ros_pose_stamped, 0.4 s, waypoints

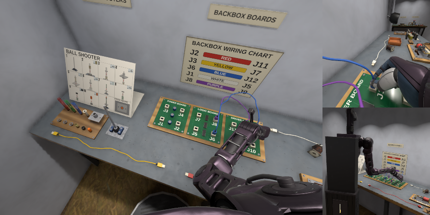R 374 -542 884, 56 -31 -77, -50 -87 -2, 0, tips 13 32 104, 13 47 105, 5 37 60, -8 34 53, -17 33 48. Base. Camera 122 -17 1524, 58 -11 -81, -19 -98 0
pose: {position: {x: 0.3743, y: -0.5418, z: 0.8838}, orientation: {x: 0.907, y: -0.246, z: 0.333, w: 0.080}}
gripper: {position: 0.0000}
thumb: {thumb_x: 0.0131, thumb_y: 0.0320, thumb_z: 0.1039}
index: {index_x: 0.0134, index_y: 0.0474, index_z: 0.1049}
middle: {middle_x: 0.0055, middle_y: 0.0368, middle_z: 0.0598}
ring: {ring_x: -0.0079, ring_y: 0.0339, ring_z: 0.0528}
little: {little_x: -0.0174, little_y: 0.0326, little_z: 0.0482}
base: {forward: 0.0000, left: 0.0000, turn_left: 0.000}

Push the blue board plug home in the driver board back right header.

pose: {position: {x: 0.3748, y: -0.5420, z: 0.8860}, orientation: {x: 0.907, y: -0.246, z: 0.333, w: 0.080}}
gripper: {position: 0.0003}
thumb: {thumb_x: 0.0140, thumb_y: 0.0481, thumb_z: 0.0979}
index: {index_x: 0.0164, index_y: 0.0314, index_z: 0.0980}
middle: {middle_x: 0.0055, middle_y: 0.0369, middle_z: 0.0549}
ring: {ring_x: -0.0079, ring_y: 0.0339, ring_z: 0.0501}
little: {little_x: -0.0173, little_y: 0.0326, little_z: 0.0455}
base: {forward: -0.0001, left: -0.0001, turn_left: 0.000}
